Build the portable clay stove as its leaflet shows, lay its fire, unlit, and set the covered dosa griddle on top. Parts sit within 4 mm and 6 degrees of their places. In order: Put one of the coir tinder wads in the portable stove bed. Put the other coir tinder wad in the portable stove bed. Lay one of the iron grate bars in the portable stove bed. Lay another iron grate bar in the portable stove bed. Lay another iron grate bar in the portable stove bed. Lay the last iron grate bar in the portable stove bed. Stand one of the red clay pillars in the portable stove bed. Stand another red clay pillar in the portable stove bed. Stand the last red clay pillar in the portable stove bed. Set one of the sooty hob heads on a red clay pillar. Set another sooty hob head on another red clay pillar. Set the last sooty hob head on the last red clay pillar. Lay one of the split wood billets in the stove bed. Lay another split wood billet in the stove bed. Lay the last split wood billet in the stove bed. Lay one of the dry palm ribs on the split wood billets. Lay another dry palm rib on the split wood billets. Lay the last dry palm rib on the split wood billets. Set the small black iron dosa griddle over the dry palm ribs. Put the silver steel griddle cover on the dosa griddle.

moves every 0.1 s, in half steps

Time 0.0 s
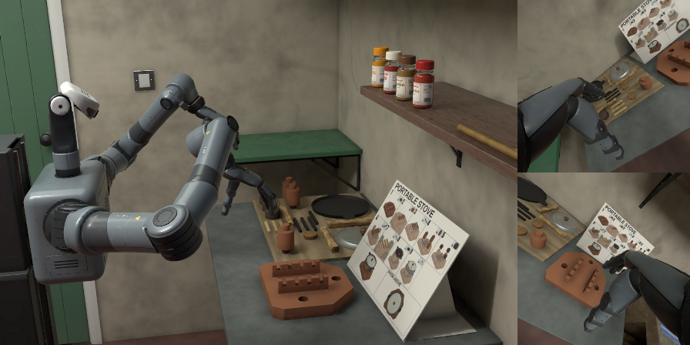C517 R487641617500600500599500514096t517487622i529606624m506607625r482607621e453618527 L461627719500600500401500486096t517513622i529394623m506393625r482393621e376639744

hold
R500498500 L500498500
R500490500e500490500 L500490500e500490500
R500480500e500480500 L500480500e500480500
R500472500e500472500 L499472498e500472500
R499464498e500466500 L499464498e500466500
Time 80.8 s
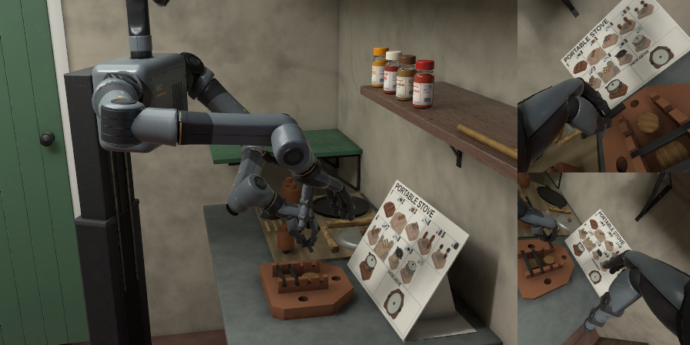C517 R531629570500600500580500560096t517487622i529606623m506607625r482607621e425568557 L527677639525597504404526486005t516465623i524443625m506444625r487458557e489618725

L488500412500502496500
L490510426500502496500
L490522444
L494530468499500498500
L499532487
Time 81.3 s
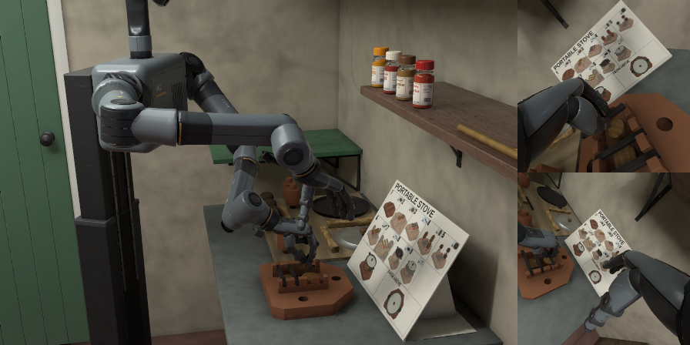C517 R530629570500600500580500560096t517487622i529606623m506607625r482607621e425568557 L525682624528596505405528487005t516465623i524443625m506444625r487458557e483618706

L500526496
L500516500
hold
hold
hold
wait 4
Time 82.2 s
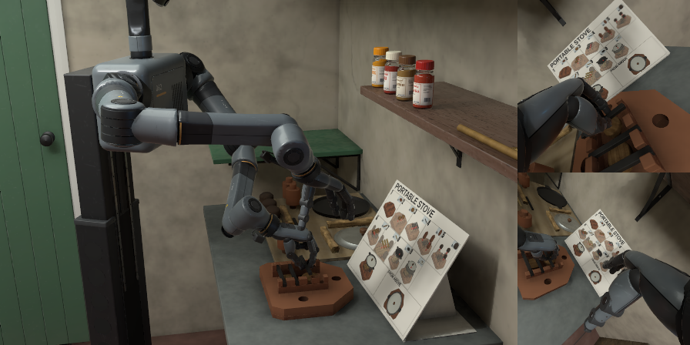C517 R531629570500600500580500560096t517487622i529606623m506607625r482607621e425568557 L525685623528596504405528487005t516465623i524443625m506444625r487458557e481619705

L500502500502502499500
L501508502503504501500
L501510502506506501500
L501508502
L497506499
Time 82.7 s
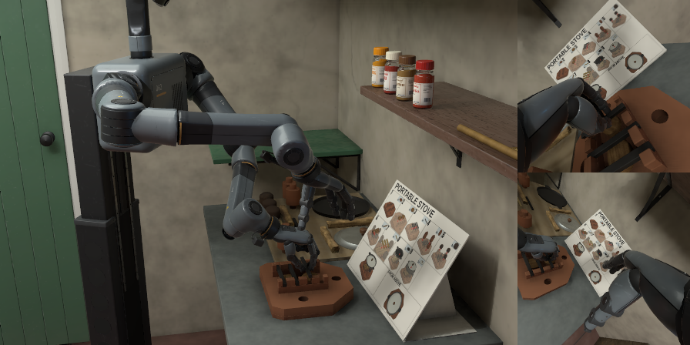C517 R531629570500600500580500560096t517487622i529606623m506607625r482607621e425568557 L525687624528596506405528491005t516465623i524443625m506444625r487458557e480619704

L496504500
L494502499
L494502499
L496502500498500501500e504496500
L498502501497500509500
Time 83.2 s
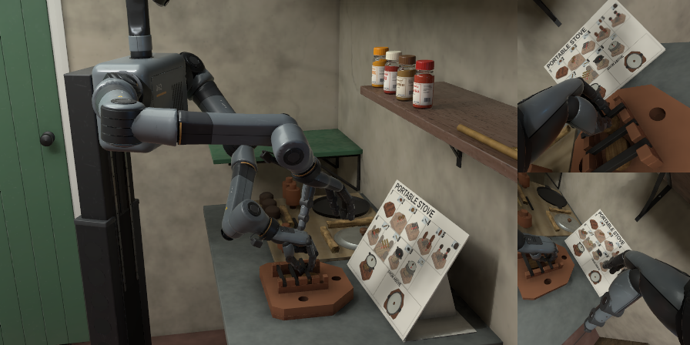C517 R531629570500600500580500560096t517487622i529606623m506607625r482607621e425568557 L524687623527596505404527490005t517464623i524443625m506443625r487458557e480619704

L503504501498500518500
L503506501496500524500
L504508500497500525500
L504510500498500523500
L504508500498500518500
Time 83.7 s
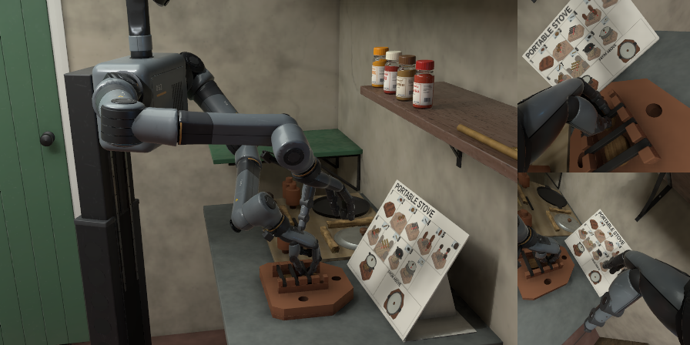C517 R531629570500600500580500560096t517487622i529606623m506607625r482607621e425568557 L525690623506600503401506490005t517464623i524443625m506443625r487458557e482618706

L504508502497500514500t501486495i499510496m500508496r500499499
L504506502498500508500
L503504501
hold
L500500500500500500500
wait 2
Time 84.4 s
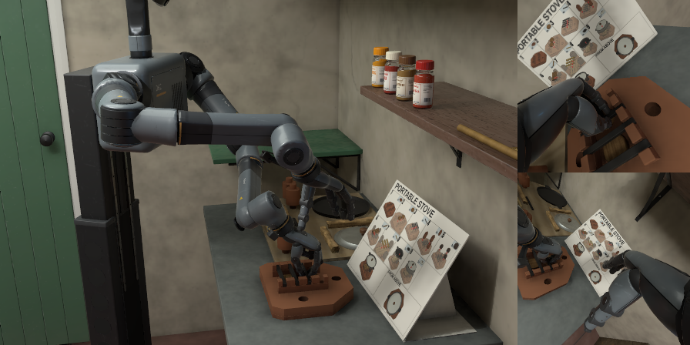C517 R530629570500600500580500560096t517487622i529606623m506607625r482607621e425568557 L525691623501600502401501490005t516465623i524443624m506444625r486457556e482618706

Lt501489497i500506498m500505498
Lt500497499i500502499m500502499
Lt500501500i500499500m500499500
Lt500501500i500499500m500498500
Lt500501500i500498500m500498500
Lt500502500i500498500m500498500
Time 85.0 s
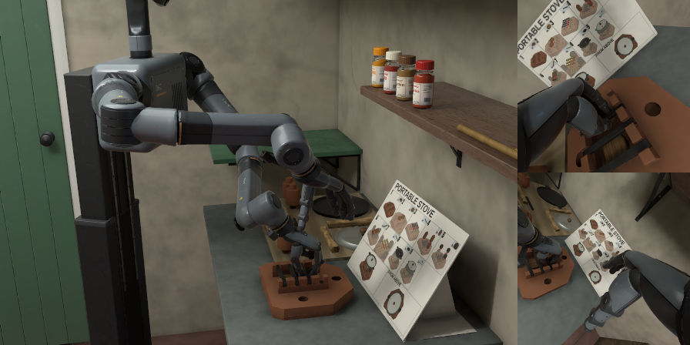C517 R530629570500600500580500560096t517487622i529606623m506607625r482607621e425568557 L525691623501600502401501490010t516467624i525441625m506441625r486457556e482618706

Lt500503500i500497500m500497500
Lm500498500
Lt501500500i500498500m500497500r500502504
Lr500503506
Lm500499500r500502507
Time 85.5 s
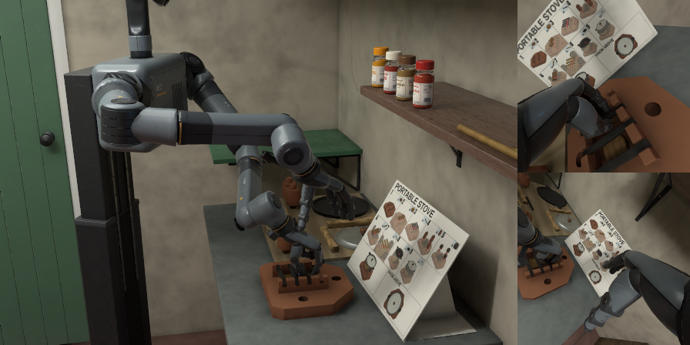C517 R530629570500600500580500560096t517487622i529606623m506607625r482607621e425568557 L525691624501600502401501490015t517469624i525438625m506438625r487459561e482618706

Lr500500506
Lr500500504
hold
L500496500r500500501
L501480502r500500501
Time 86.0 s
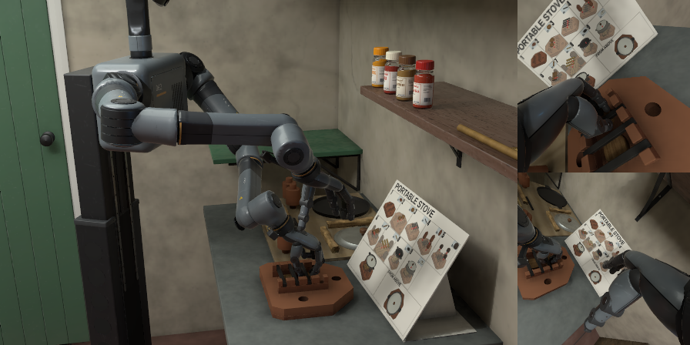C517 R530629570500600500580500560096t517487622i529606623m506607625r482607621e425568557 L525690624501600502401501490014t517469624i525438625m506438625r487460566e483618706

L500460507
L499440524e530492543
L500432548
L503444574
L502464594
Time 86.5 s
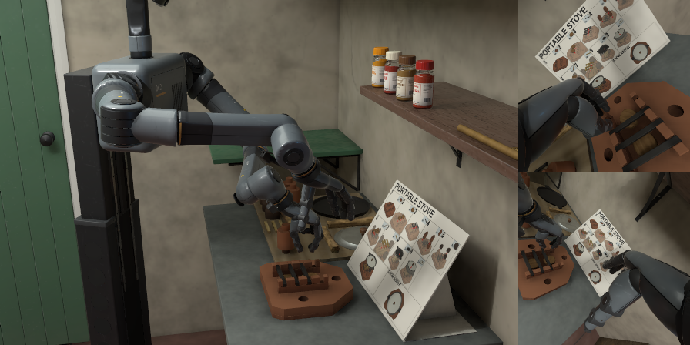C517 R530629570500600500580500560096t517487622i529606623m506607625r482607621e425568557 L526676636501600501401501490014t517469624i525438625m506438625r487460567e489617720

L501480604e513502604
L502490606e505496604
L502496606501498502500e498494604
L502500606e490490602
L500502607e484484601
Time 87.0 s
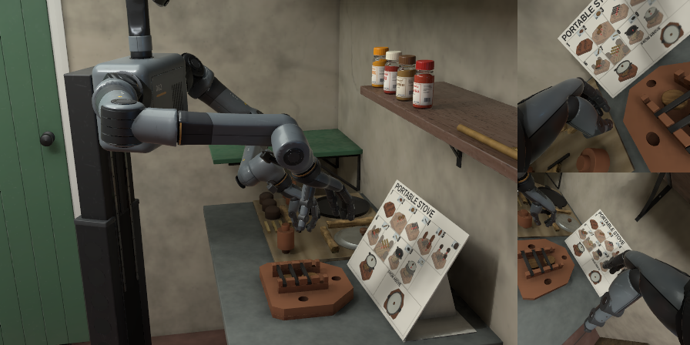C517 R531629570500600500580500560096t517487622i529606623m506607625r482607621e425568557 L526673665500600501401501489014t517469624i525438625m506438625r487460567e489616748

L500500607500498500500e482476600
L502500606e477470596
L502502606e472464592
L501504604e468456590
L501506604e466452584
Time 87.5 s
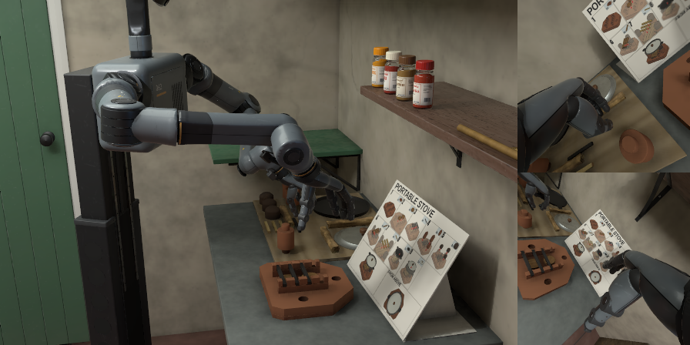C517 R530629570500600500580500560096t517487622i529606623m506607625r482607621e425568557 L526674693500600501401501488014t517469624i525438625m506438625r487460567e482607775

L501510604e464448576
L500516603500498500500e461446568
L502524599e462448558
L504536598e464454547
L502550587
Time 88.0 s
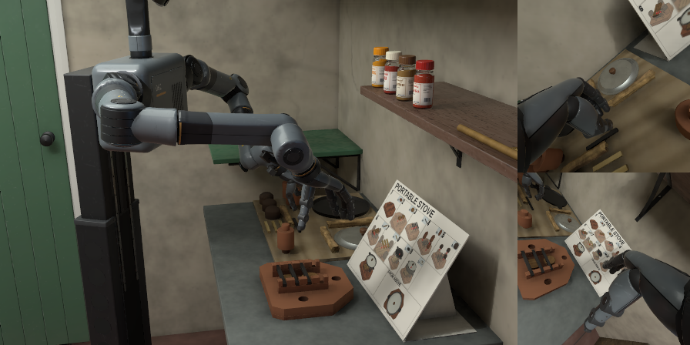C517 R530629570500600500580500560096t517487622i529606623m506607625r482607621e425568557 L526681721500600501401500487014t517469624i525438625m506438625r487460567e472593792

L501560571
L500564548
L500560526
L499546510
L499528503
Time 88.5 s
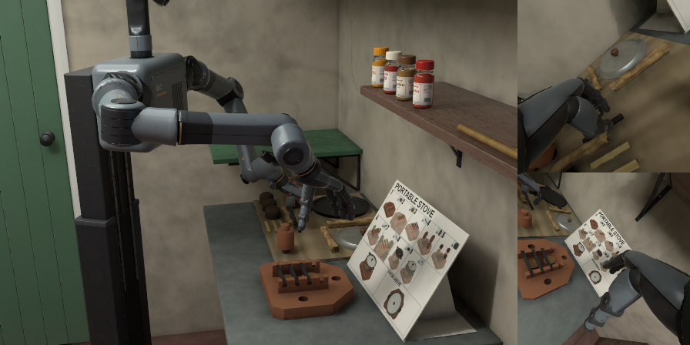C517 R531629570500600500580500560096t517487622i529606623m506607625r482607621e425568557 L526696730500600501401500487014t517469624i525438625m506438625r487460567e467596793

L499514498
hold
hold
L500498500498500501500
hold
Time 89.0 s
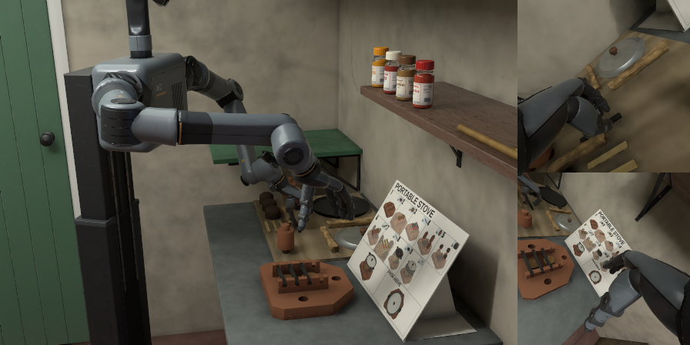C517 R530629570500600500580500560096t517487622i529606623m506607625r482607621e425568557 L526697730500600500401500487014t517469624i525438625m506438625r487460567e467597793

hold
hold
L498504501
L498506501502498499500
L498510501
L498514501
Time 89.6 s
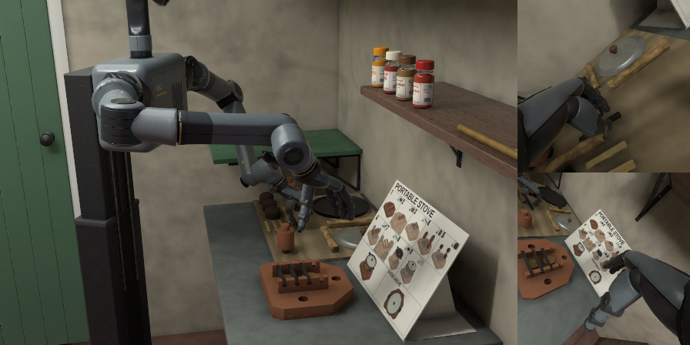C517 R530629570500600500580500560096t517487622i529606623m506607625r482607621e425568557 L526698730500600501401500486014t517469624i525438625m506438625r487460567e467598792

L500516500
L500514500
L500512500e505502497
L498510501
L500504504
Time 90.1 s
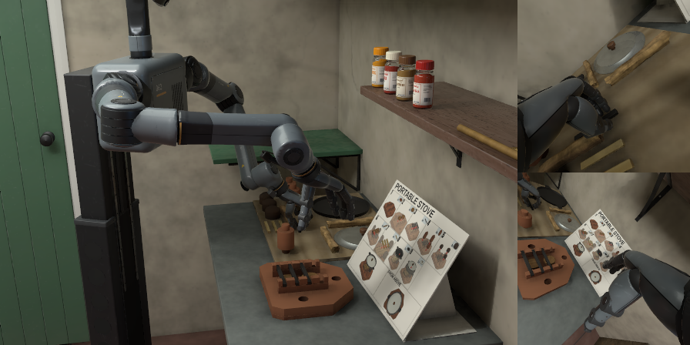C517 R530629570500600500580500560096t517487622i529606623m506607625r482607621e425568557 L525702730500600501401500486014t517469624i525438625m506438625r487460567e468600791

L500502507
L499500513
L498500516
L497502514
L499502513
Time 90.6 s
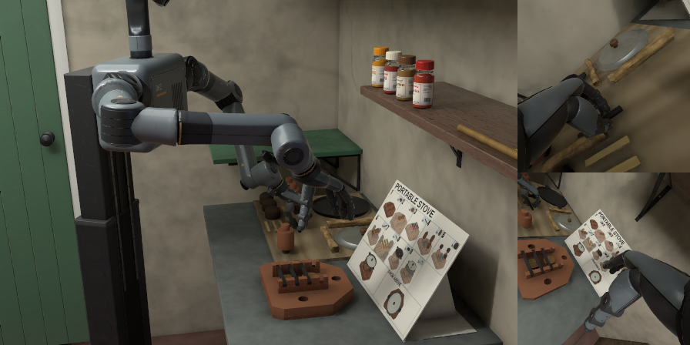C517 R530629570500600500580500560096t517487622i529606623m506607625r482607621e425568557 L525702733500600500401500486014t518468624i525438625m506438625r487460567e467599792

hold
hold
Lt499501500
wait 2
Lt499496500i500505500m500505500
hold
Lt499495500i500505500m500505500
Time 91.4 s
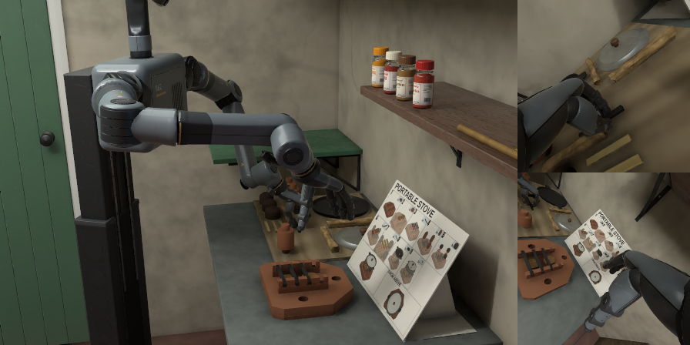C517 R530629570500600500580500560096t517487622i529606623m506607625r482607621e425568557 L525702734500600500401500486008t517467624i524442625m506442625r487460567e466598793

Lt500495500i499505500m500506500
Lt500496499i500502499m500502499
Lt501490496i500504498m500504497r500500498
Lt502484494i500506497m500506496r500500497
Lt502484494i499507497r500500497
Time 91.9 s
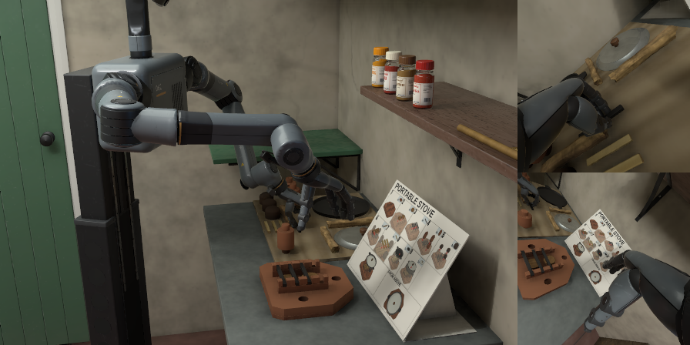C517 R530629570500600500580500560096t517487622i529606623m506607625r482607621e425568557 L525702734500600501401500486005t517465623i524443624m506443624r487460564e466598793

L500502500i499508497m500507497r500500497
Lt501485495r500500497
Lr500500497
Lr500500497
hold
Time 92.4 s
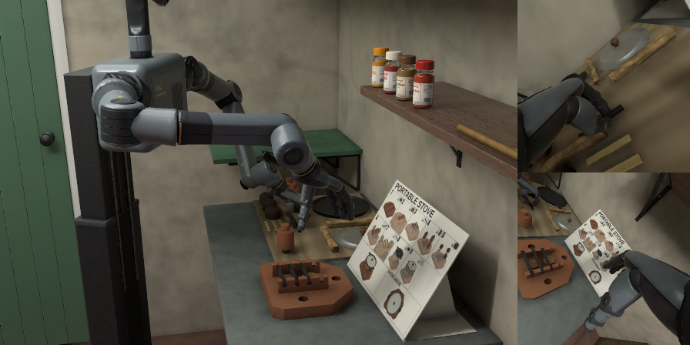C517 R530629570500600500580500560096t517487622i529606623m506607625r482607621e425568557 L525702734500600501401500486005t517464623i524443624m506443624r487460560e466599793

L500490500r500499497
L502470499
L502444489499500498500
L501418476r500499499
L501412454501500497500e518468502
